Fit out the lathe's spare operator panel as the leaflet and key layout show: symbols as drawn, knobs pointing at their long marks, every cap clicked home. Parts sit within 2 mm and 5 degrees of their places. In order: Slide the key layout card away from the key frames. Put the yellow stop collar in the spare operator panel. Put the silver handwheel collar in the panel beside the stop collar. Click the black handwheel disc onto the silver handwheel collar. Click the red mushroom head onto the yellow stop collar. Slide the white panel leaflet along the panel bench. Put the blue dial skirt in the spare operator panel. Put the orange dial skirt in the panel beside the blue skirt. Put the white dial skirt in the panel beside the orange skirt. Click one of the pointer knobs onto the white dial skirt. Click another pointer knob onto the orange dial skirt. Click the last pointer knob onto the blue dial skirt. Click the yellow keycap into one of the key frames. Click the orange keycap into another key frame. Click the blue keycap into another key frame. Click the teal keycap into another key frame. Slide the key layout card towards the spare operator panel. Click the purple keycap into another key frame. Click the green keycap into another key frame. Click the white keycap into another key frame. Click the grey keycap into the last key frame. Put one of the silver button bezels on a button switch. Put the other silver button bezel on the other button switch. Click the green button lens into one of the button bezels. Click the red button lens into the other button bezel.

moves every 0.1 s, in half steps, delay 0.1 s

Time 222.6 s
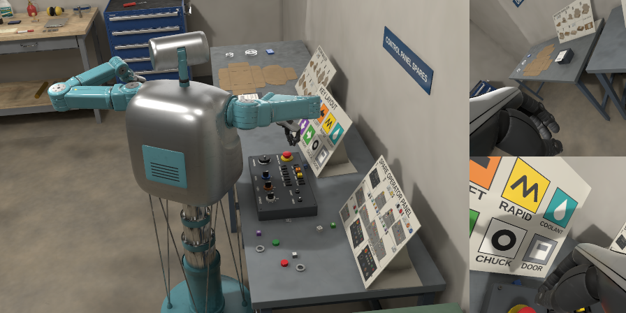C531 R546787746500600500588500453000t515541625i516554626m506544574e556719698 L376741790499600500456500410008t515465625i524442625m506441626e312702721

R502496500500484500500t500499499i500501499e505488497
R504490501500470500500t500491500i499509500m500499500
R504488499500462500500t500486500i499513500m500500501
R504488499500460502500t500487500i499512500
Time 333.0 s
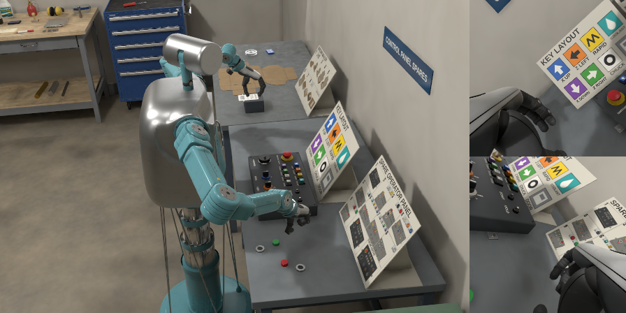C531 R535796604500600500578500562027t517518606i516576608m506544574e472715544 L506741785500600500400500494038t515480624i524427626m506426625e414710806

R501548430500486500500
R500542442500488500500
R499538452500490500500
R500536459500490500500
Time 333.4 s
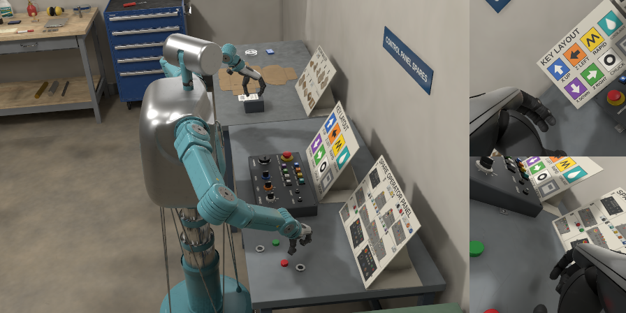C531 R535806590500600500572500569027t517518606i516576608m506544574e470714544 L506741785500600500400500494038t515480624i524427626m506426625e414710806

R500536465498488500500e511508505
R499532473498488500500e511514507
R502520484500492500500e505508503
Re501508502
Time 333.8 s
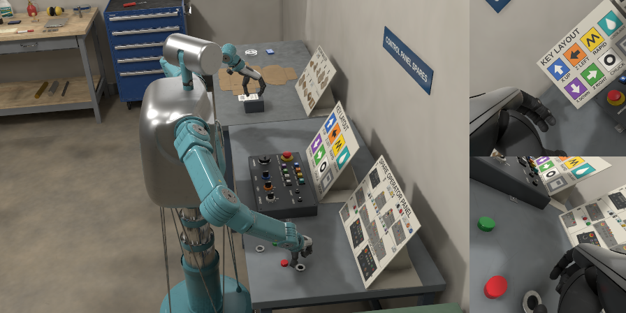C531 R535813584500600500567500574027t517518606i516576608m506544574e471717545 L506741785500600500400500494038t515480624i524427626m506426625e414709806

hold
hold
hold
R498512500
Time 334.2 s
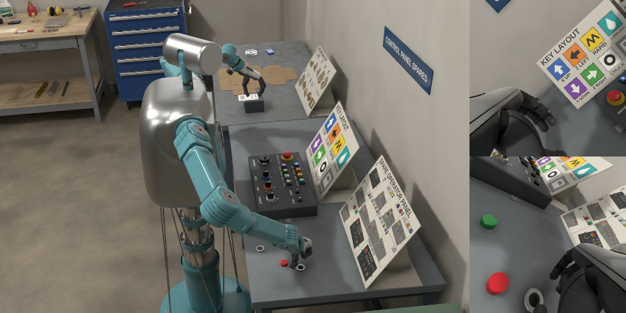C531 R535813583500600500566500575027t517518606i516576608m506544574e472718545 L506741785500600500400500494038t515480624i524427626m506426625e414709806

R497524497
R499534498
R500534500
R500530500
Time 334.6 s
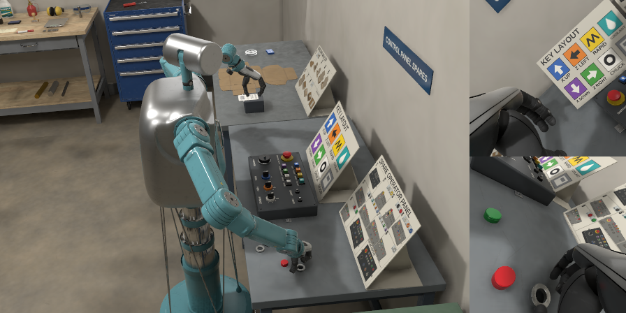C531 R535818583500600500566500575027t517518606i516576608m506544574e472720546 L506741785500600500400500494038t515480624i524427626m506426625e414709806

R500522500
R500514500
hold
hold
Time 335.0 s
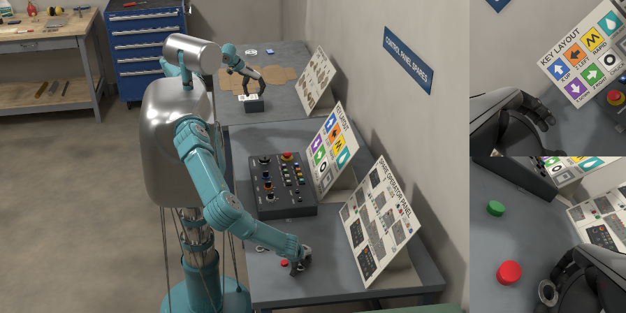C531 R535822583500600500566500575027t517518606i517576607m506544574e473724547 L506741785500600500400500494038t515480624i524427626m506426625e414709806

hold
Rt500505500i500496501
hold
R498504500i500495500
Ri500495500
Rt500501500
